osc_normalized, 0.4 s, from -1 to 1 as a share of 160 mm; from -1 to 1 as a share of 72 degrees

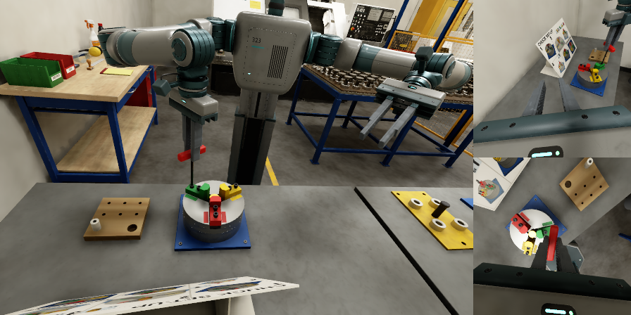R 650 -178 224, -1 0 -100, -63 -78 0, 17. L 658 247 353, 61 -57 -54, -68 -73 -1, 32. Base. Camera 1147 -49 567, -83 -2 -56, -10 99 12

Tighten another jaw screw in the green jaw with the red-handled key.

[0.001, 0.007, 0.107, -0.001, 0.001, 0.375, 1.00, 0.000, 0.000, 0.000, 0.000, 0.000, 0.000, 0.49, 0.000, 0.000, 0.000]
